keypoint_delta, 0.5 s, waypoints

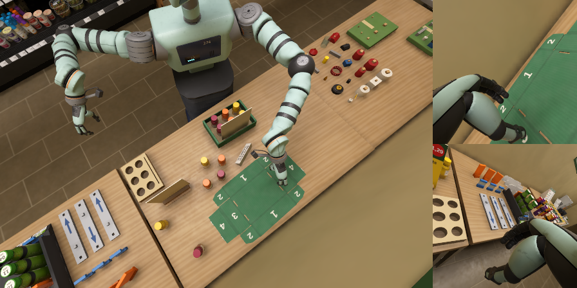R -540 691 322, 1 100 0, -34 0 -94, 45, tips 13 10 105, 18 68 106, 3 68 105. L 198 831 136, 0 100 -1, -44 1 90, 52, tips 12 -7 105, 18 -71 105, 3 -71 105. Base. Camera 956, -6 95 32, 100 6 0

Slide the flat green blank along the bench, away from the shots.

R500500500502500505498500496t500500500i500500500m500500500 L497536499488501525513500474t500517499i500484500m500482500 B500500500
